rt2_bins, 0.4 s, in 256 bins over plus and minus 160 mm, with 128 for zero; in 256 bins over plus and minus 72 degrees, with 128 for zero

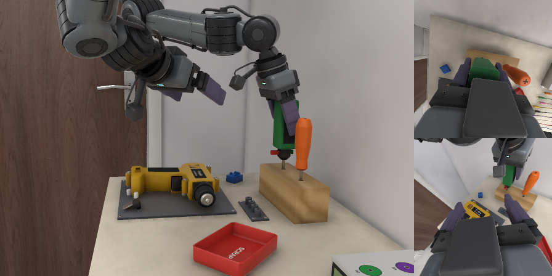R 246 -121 233, 64 64 -43, 70 -71 0, 94. L 453 -83 162, 34 1 -94, 6 -100 1, 54. Base. Camera 126 -878 297, 18 96 -19, 98 -18 2

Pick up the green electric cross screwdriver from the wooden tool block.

0 128 128 128 128 128 128 1 128 128 128 128 128 128 155 128 128 128
